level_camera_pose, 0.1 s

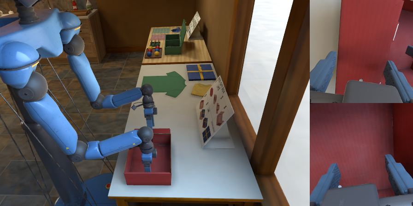R -88 920 764, 0 100 0, -5 0 -100, 80. L -75 857 1002, 5 92 -38, -7 -38 -92, 86. Base. Camera 974, -3 56 83, 100 6 0
R478730441500600500495500400080 L481714501505592462493462408086 B500500500

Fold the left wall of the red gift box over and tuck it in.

R478735441500600500495500400080 L481717504504587451492451413086
